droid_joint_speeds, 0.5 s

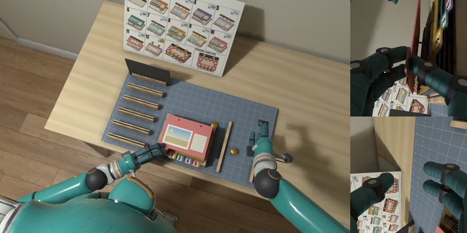R joints 63 96 -72 138 -153 47 82, 466 -298 966, 76 11 -64, -63 -10 -77, 32, tips 0 -25 146, 12 24 147, -12 24 147. L joints -3 29 -43 125 -22 -3 38, 320 -20 906, 66 -75 7, -1 -10 -99, 0, tips 0 7 145, 12 -6 146, -12 -5 146. Torso joints 479. Base. Camera 165 -121 1839, 29 10 -95, 31 -95 0

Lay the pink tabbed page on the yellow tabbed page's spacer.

[0.00, 0.00, 0.00, 0.00, 0.00, 0.00, 0.00, 0.75, 0.000, 0.000, 0.000, 0.000, 0.000, 0.000, 0.000, 0.000, 0.000, -0.02, -0.02, 0.01, -0.05, -0.01, 0.05, -0.01, 1.00, 0.000, 0.000, 0.000, 0.000, 0.000, 0.000, 0.000, 0.000, 0.000, 0.000, 0.000, 0.000, 0.000]
